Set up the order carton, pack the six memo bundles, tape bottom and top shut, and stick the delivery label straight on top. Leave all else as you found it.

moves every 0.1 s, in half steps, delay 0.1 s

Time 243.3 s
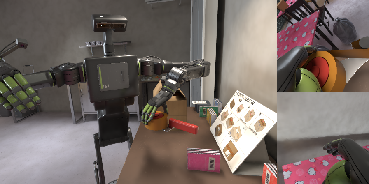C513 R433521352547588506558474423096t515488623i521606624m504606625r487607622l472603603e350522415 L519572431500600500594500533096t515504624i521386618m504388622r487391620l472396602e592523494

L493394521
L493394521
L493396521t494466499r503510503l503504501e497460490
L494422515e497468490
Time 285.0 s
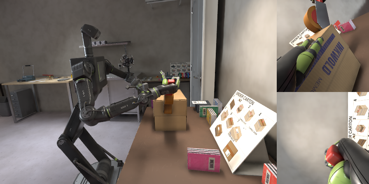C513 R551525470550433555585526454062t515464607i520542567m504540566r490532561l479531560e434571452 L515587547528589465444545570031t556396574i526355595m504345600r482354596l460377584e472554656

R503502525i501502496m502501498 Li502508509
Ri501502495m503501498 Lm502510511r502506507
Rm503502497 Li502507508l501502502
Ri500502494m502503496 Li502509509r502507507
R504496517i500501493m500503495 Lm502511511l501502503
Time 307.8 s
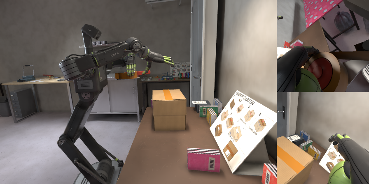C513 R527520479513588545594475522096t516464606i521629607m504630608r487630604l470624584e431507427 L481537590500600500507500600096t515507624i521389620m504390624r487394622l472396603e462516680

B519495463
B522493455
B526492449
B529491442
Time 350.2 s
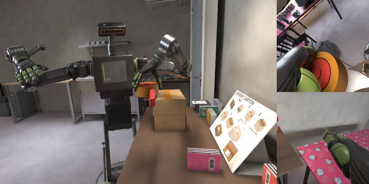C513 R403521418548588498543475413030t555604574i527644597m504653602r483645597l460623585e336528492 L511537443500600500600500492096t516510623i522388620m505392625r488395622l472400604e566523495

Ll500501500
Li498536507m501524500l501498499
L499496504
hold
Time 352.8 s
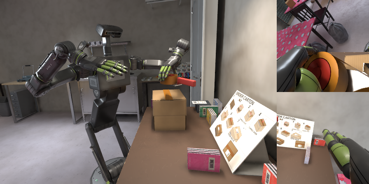C513 R473521430540588526585475454030t555604574i527644597m504653602r483645597l460623585e375528452 L547537512500600500586500550096t517511623i522388621m505392625r488395622l473401605e562523587

B479491582
L498496502 B479492581
B479492580
B480492577
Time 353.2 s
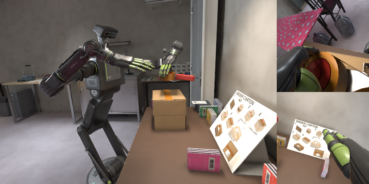C513 R498521446532588535594475477030t555604574i527644597m504653602r483645597l460623585e397528444 L548537544500600500571500570096t517511623i522388621m505392625r488395622l473401605e544523621

B481492574
B482493571
B483493566
B484494561
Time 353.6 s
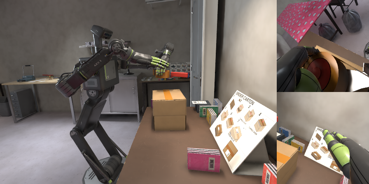C513 R516521467524588541597475499030t555604574i527644597m504653602r483645597l460623585e419528441 L543537574500600500553500585096t517511623i522388621m505392625r488395622l473401605e522523647

B485494556
B487495551
B488496545
B490497537
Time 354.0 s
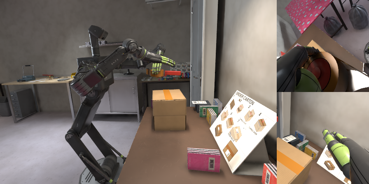C513 R526521484516588545595475516030t555604574i527644597m504653602r483645597l460623585e435528442 L534537594500600500537500593096t517511623i522388621m505392625r488395622l473401605e500523663

B492497530
B494497523
B496498516
Lt495468501i497539507m500524501r502508502 B498499509
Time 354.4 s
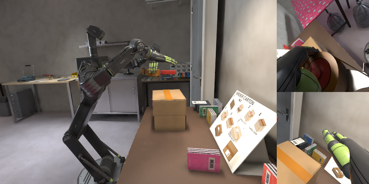C513 R530521494512588546594475524030t555604574i527644597m504653602r483645597l460623585e444528444 L528537605500600500529500596096t517511623i522388621m505392625r488395622l473401605e488523670

hold
hold
hold
hold
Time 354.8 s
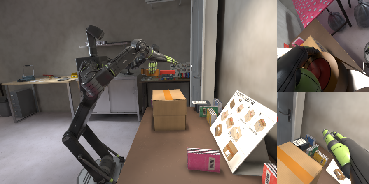C513 R531521496511588546593475526030t555604574i527644597m504653602r483645597l460623585e445528445 L527537607500600500527500596096t517510623i521388621m504392625r488395622l473401605e485523671

hold
Rt514492504i499498502m500499501
Rt529464517i497496504m500496503r501498502l501500500
Rt524430533i495490508m500486506r502494504l504500500
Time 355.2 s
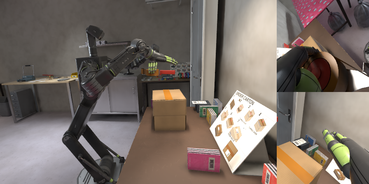C513 R531521496511588546593475526030t557603574i527643597m504653602r483645597l460623585e445528444 L527537607500600500527500596096t517510623i521388621m504392625r488395622l473401605e485523671

Rt491403538i495488508m500481505r504489506l507501499
Rt445397522m500487502r504489505l508501500
Rt435425504m500495499l506500500
Rt455459492m500496499r501497501l503500500
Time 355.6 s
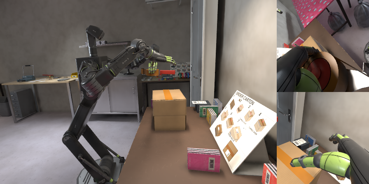C513 R531521496511588546593475526096t564508617i521631606m504634609r486634604l466624584e445528445 L527537607500600500527500596096t517510623i521388621m504392625r488395622l473401605e485523671

Rt479482490r500499500l501501499
Rm500497500r500499500
hold
Rt498499498 L498494500500498502500
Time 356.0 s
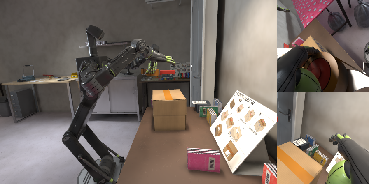C513 R531521496511588546593475526096t518466609i521630607m504631608r487631604l469625584e445528445 L527537607500600500527500596096t517510623i521388621m504392625r488395622l473401605e485523671

L503488494498490512500
L506480489497482522500
L508478487496478526500
L508478487496478528500t494468501i498540507m501523500l502502501
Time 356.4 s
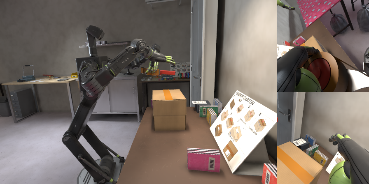C513 R531521497511588546593475526096t515464606i521630607m504630608r487631605l469625583e445528444 L527535605491600499520503598096t517510623i521388621m504392625r488395622l473401605e487523669

L508478487498478528500
L508478487498476526500
L508478487496476526500
L508478487496478528500
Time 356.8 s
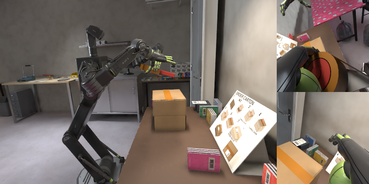C513 R531521496511588546593475526096t515464606i521630607m504630608r487631605l469625583e445528444 L529531602471595494501507600096t517511623i522388621m504392625r488395622l473401605e490521664

L508478489496478526500
L508480489496476526500
L508480489496476528500
L506480489496478528500
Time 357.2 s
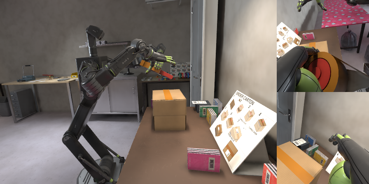C513 R531521496511588546593475526096t515464606i521630607m504630608r487631605l469625583e445528444 L531527598453587484482508598096t516511623i522388621m504392625r488395622l473401605e491520661

L506478489498478526500
L506480489498478526500
L506480487496476528500
L508482489496476528500e502494498
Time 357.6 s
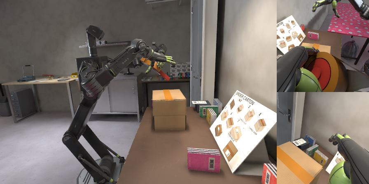C513 R531521496511588546593475526096t515464606i521630607m504630608r487631605l469625583e445528444 L532523595439575473464504593096t516511623i522388621m504392625r488395622l473401605e492520660

L505482491496478528500
R495496507498498498500 L505480491496478528500
R477492533493490491500 L506480489496476528500
R457488563486480482500 L504480488498476528500
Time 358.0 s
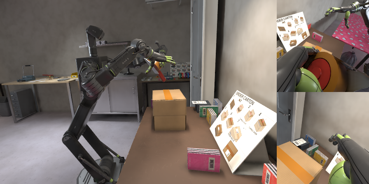C513 R531521497511588546593474527096t515464606i521630607m504630608r487631605l469625583e445528444 L534519591430560460448497585096t516511623i522388621m504392625r488395622l473401605e492520660

R449484576483476477500 L501482490498478528500
R447484577483474477500 L503482490496478528500
R449484576483474477500 L505482491496476528500
R451486574483476477500 L503482490496476528500
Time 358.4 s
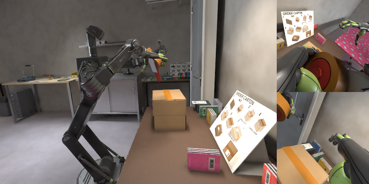C513 R523519509517591539584466542096t515464606i521630607m504630608r487631605l469625583e444528444 L535515588427545448437487577096t516511623i522388621m504392625r488395622l473400605e491521662

R449486574483476477500 L502482488496478528500
R447486575483474477500 L502480488498478528500t495468501i498539507l501503502
R449486574483474477500 L502480488498476528500
R454488572483474477500 L502482488496476528500
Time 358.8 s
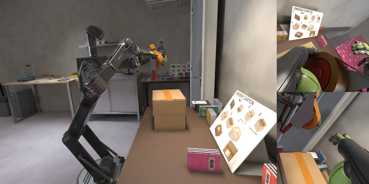C513 R513516525526592530568460562096t515464606i521630607m504630608r487631605l469625583e449528446 L536511585430528435429474565096t516510623i522388621m504392625r488395622l473400605e490523664

R460490569483474479500 L502482488496478528500l501501501
R464492568483474479500 L501480490496478528500e492494515
R471492565485476478500 L502480488496476528500e492490517
R478494559485476478500 L502482488498476528500t496468501i497539507m502523501l501503502
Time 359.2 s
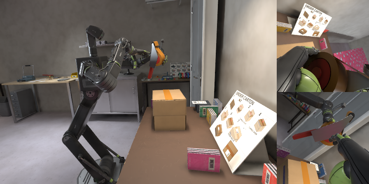C513 R504514540536590524547460579096t515464606i521630607m504630608r487631605l469625583e461527452 L538507581438513422425459553096t515510623i522388621m504392625r488395622l473400604e487523668

R482496556483474477500 L500480486498478528500
R486496555483474477500 L500478486496478528500
R493498553483476477500 L500480486496476528500
R497498552483476477500 L500480486498476528500l501502501
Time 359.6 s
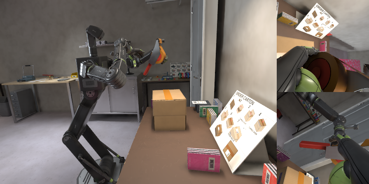C513 R500514554549585520521466592096t515464606i521630607m504630608r487631605l469625583e472525461 L540503577454497411428443540096t516510623i522388621m504392625r488395622l473400605e485521671

R495498550483474477500 L500480486498478528500
R495500550485474480500 L498480486496480526500
R497500550485476478500 L497486492498486516500t497468501i497539507l501504502
R496498546485478478500 L496492497
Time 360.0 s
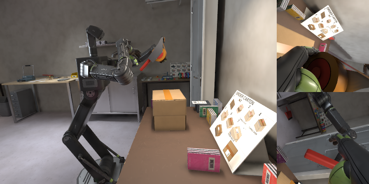C513 R500514565558579520498477597096t515464606i521630607m504630608r487631605l469625583e480522471 L541499574471487405435429529096t516510623i522388621m504392625r488395622l473400605e484518674

R496498528490486486500 L496496499500500502500
hold
hold
hold
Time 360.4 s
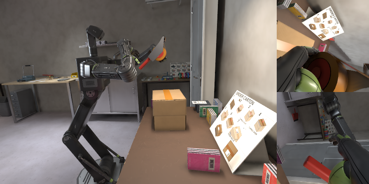C513 R501514572564574520486486598096t515464606i521630607m504630608r487631604l469625583e484520476 L541498574473486405437428528096t516510623i522388621m504392625r488395622l473400605e484517674

hold
hold
R496498499 L496496497
hold
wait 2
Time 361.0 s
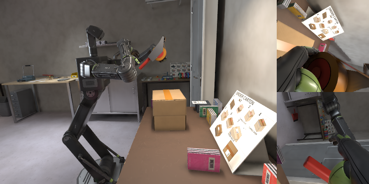C513 R500514572564574520486485598096t515464606i521630607m504630608r487631604l469625583e484520476 L541498574473486405437428528096t516510623i522388621m504392625r488395622l473400605e484517674

R514514528498498500500
R533532553496496501500
R540542544496498501500
R542546520
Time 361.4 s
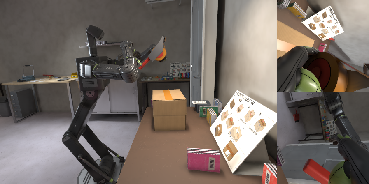C513 R505518579563575520484487598096t515464606i521630607m504630608r487631604l469625583e487522481 L541498573473486405437428528096t516510623i522388621m504392625r488395622l473400605e484517674

R539544497
R532540484
R524532485 Li496538507l502504502
R517524494
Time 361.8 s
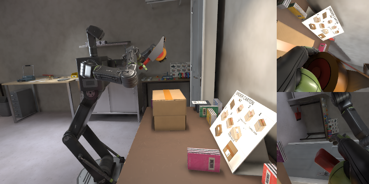C513 R514528578563575519485488598096t515464606i521630607m504630608r487631604l469625583e486529481 L541498574473486405437428528096t516510623i522388621m504392625r488395622l473400605e484517674

R514518500
R514514502
R506508501
hold
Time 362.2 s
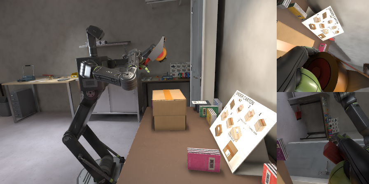C513 R517532579563575520485488598096t515464606i521630607m504630608r487631604l469625583e485532480 L541498574473486405437428528096t516510623i521387620m504392625r488395622l473400605e484517674

R498500498
hold
Ri502494507m500495508r498495507l495495506
Rr499495507l498490511
Ri501486508m499487507r499483509l500493508
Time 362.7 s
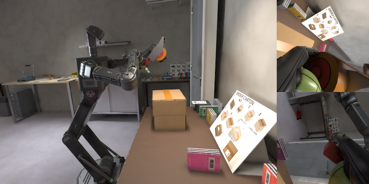C513 R517532578563575519485488598096t515464606i522628610m504629612r486629608l467623586e485533480 L541498574473487405436428528096t516510623i522387620m504392625r488395622l473400605e484517674

Ri501482508m499482506r499482508l501493507 Li497537507l502505502
Ri503486507m497488506r496482507l499486510
Ri504482506m499482504r496481505l494484511
Ri503481504m501482502r498481504l495484510
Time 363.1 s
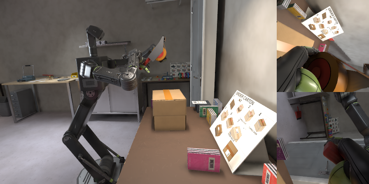C513 R518532578563575519485488598096t515464606i523611619m503613619r485611617l467613596e485533480 L541498574473487405436428528096t516510623i522387620m504392625r488395622l473401605e484517674

Ri502481504m502481502r500481502l496483507 Ll501504502
Ri500481502m502482500r502482501l498483506
Ri499482500m501482498r502482499l498482505
Ri498482499m501482497r502482498l500482503 Ll502505502
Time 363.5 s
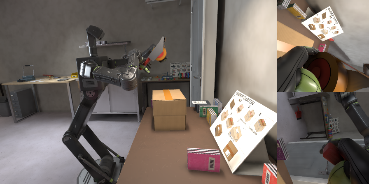C513 R517532579564575519485488598096t515464606i527589624m504592622r483588620l461591608e485533480 L541498573473486405436428528096t516510623i522387620m505392625r488395622l473400605e484517674

Ri497482497m500483496r502483496l502483502
Ri497483496m500484494r502483495l504487501
Ri496492501m500491503r503492502l508494500
Ri498492501m500491502r502490500l511487498
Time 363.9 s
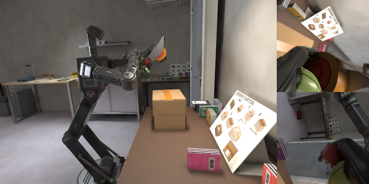C513 R517532579564575519484488598086t515464606i523563621m504567616r486563616l463570611e485532480 L541498573474486405436429528096t516510623i522387620m505392625r488395622l473401605e484517674

Ri498484493m500486492r502485492l509487498 Lt498468501l501503502
Ri499483493m500485492r501484492l507486497
Ri499484492m501486491r502485491l506486495
Ri499486490m501488489r502487489l506487494
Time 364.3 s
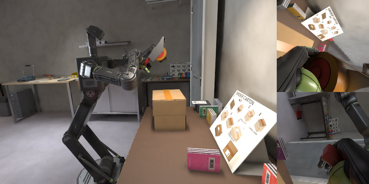C513 R517532579563575519485488598071t515464606i521547616m504552612r488547611l473556609e485532480 L541498573474486405436429528096t516510623i522387620m505392625r488395622l473401605e484517674

Ri498486490m500488489r502488489l506487493
Ri499490491m500489488r502489488l505488492
Ri499494493m500491488r502490487l504488491
Ri500498495m501492487r501491487l505489490
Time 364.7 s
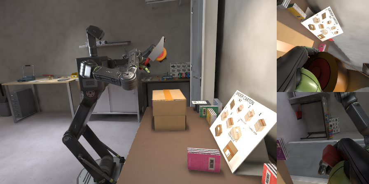C513 R517532579563575519485488598057t515464606i519533606m505539600r491534599l479541601e485532480 L541498573474486405436429528096t516510623i522387620m505392625r488395622l473401605e484517674

Ri500499495m500493487r501492486l506490489
Ri500499495m500495487r500496489l507492489
R498498498502500500500i500499495m500498490r500499492l508494488
Ri500500496m500502495r499503498l503502497
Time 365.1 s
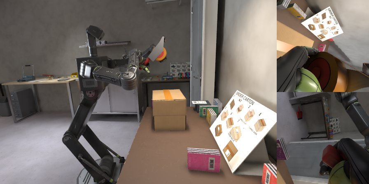C513 R517532579563575518484489598051t515464606i519530598m505529582r492524581l482528588e485532481 L541498573474486404436429528096t516510623i522387620m505392625r488395622l473401605e484517674

Ri500499494m500502494r500502495l503500496
Ri500499494m500502494r499502495l503501498
Ri500499495m500502494r500501493 L498496502
Ri500500495m500503495r499501494
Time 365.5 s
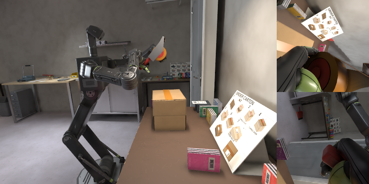C513 R517532579563575518484489598052t515464606i519529591m505532574r492526575l482528585e485532481 L541498573474486404436428528096t516510623i522387620m505392625r488395622l473401605e484517674

Ri500501495m500503496r500502494l503501498 Lt499468501m500523500r501509502l502503501
Ri500501495m500503496r499502495
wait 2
Ri500501495m500504496r500503495l503501499
Rl503501498
Ri500501495m501503496r500503496
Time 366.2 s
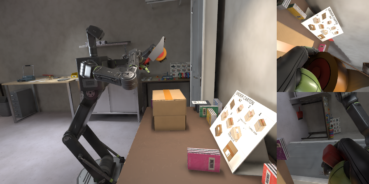C513 R517532579563575518484489598055t515464606i519530582m505537568r491531566l483529582e485532481 L541498573474486404436428528096t517510623i521387620m505392625r487395622l473401605e484517674

Ri500502495m501503495r499503496
Ri500502495r499503496l502500499 Lt498476503i498525507m500518501r502506501l502501500
R496500497i500502495m500503495r499503495 Lt499492502i499509504m500506501r501502501l501500500
Lt500501500i500499500m500499500r500499499l500499500
Lt500501500i500498499m500497498r500497498l500497499
